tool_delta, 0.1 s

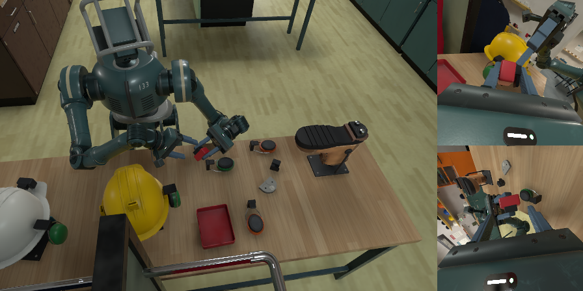R -76 817 613, 74 63 24, -59 78 -22, 72. L -29 849 626, -75 6 -66, -65 -29 71, 39. Base. Camera 1087, 4 79 61, 100 -4 0

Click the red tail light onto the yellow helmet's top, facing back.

R501501518 L500500500500500500490
